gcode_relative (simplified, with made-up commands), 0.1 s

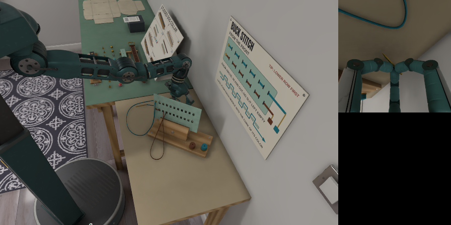R 557 -373 34, 16 -44 -88, 73 -55 41, 3, tips 0 -13 135, 8 5 136, -7 4 136. Base. Camera -194 -753 889, 56 37 -74, 59 -81 4

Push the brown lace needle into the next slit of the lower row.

G91 G1 X1.8 Y6.5 Z-1.3 A2.0 B-2.0 C-6.3 S0.0
